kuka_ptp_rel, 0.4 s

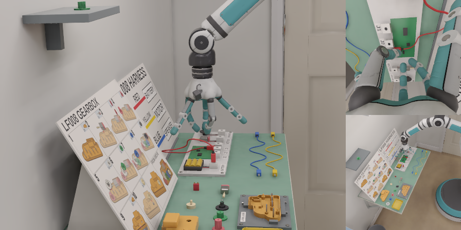R joints 11 67 64 1 49 63, 720 -125 76, 0 1 -100, 27 -96 -1, 26, tips 0 -21 146, 112 -36 130, 12 17 147, -12 17 147, -112 -37 130. Torso joints 778. Camera 1033 1455 521, -14 -96 -24, -99 15 -4

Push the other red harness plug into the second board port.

PTP_REL {A1 -0.07, A2 -0.27, A3 2.21, A4 -0.62, A5 -2.02, A6 18.40}
GRIP(26.1)
